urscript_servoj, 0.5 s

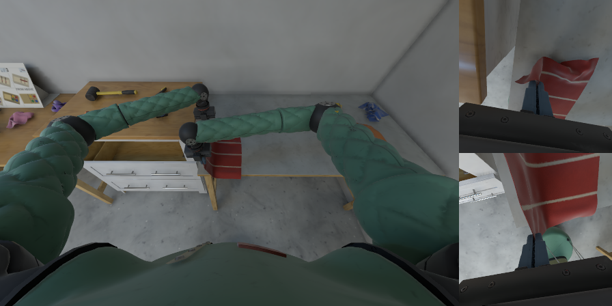R joints 72 15 -96 112 66 -92 98, 558 133 923, 6 -9 -99, 0 -100 9, 2. L joints 67 36 -80 93 77 -84 55, 803 130 924, -7 -9 -99, 0 -100 9, 2. Torso joints 803. Base. Head 0 53. Camera 141 7 1553, 60 0 -80, 0 -100 0
servoj([1.2502, 0.2684, -1.6836, 1.9564, 1.1558, -1.6036, 1.7151]) # right
rq_move(251) # right
servoj([1.1724, 0.6350, -1.4032, 1.6198, 1.3483, -1.4732, 0.9527]) # left
rq_move(251) # left
set_torso([0.803])
set_base([0.000, 0.000, 0.0000])
set_head([0.0002, 0.9192])

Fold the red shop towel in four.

servoj([1.1890, 0.4702, -1.6306, 2.0978, 1.0820, -1.4011, 1.6585]) # right
rq_move(255) # right
servoj([1.2364, 0.4803, -1.4973, 1.5693, 1.2606, -1.6485, 1.0951]) # left
rq_move(255) # left
set_base([0.000, 0.000, 0.0011])
set_head([-0.0013, 0.9187])
